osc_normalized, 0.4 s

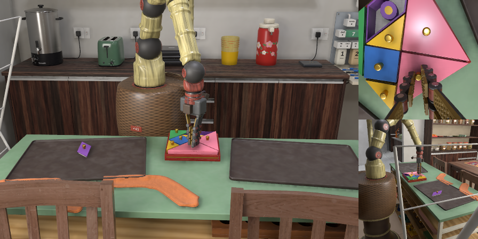R 437 377 65, 0 0 -100, 25 97 0, 11. Base. Camera 1719 811 675, -87 -33 -36, -36 93 0

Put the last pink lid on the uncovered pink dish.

[0.002, -0.002, -0.004, 0.000, 0.000, -0.007, 0.66, 0.000, 0.000, 0.000]
